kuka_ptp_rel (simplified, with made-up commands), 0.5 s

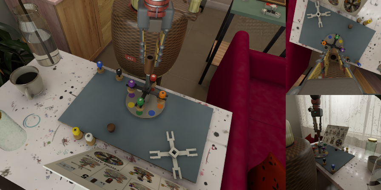R joints -27 -10 32 123 0 35 -1, 354 163 268, 0 0 -100, 46 -89 0, 30. Torso joints 266. Camera 783 330 680, -55 -23 -80, -45 89 5

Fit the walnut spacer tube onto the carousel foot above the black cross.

PTP_REL {A1 0.03, A2 1.76, A3 1.96, A4 -0.20, A5 -0.02, A6 -3.54, A7 -0.01}
GRIP(25.6)
